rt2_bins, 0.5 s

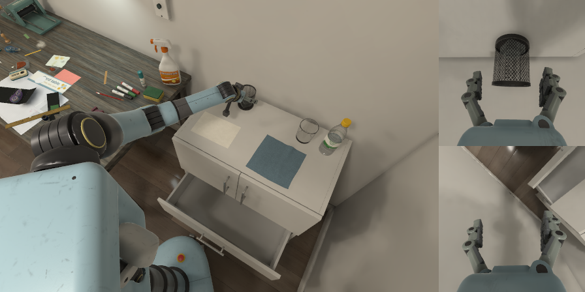R 517 -241 930, 0 0 -100, 0 100 0, 104. L 552 671 878, 55 45 -70, -63 77 0, 104. Camera 251 -71 1746, 12 50 -86, 97 -23 0

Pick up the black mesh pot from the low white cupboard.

0 128 128 128 128 128 128 0 137 135 116 128 129 128 0
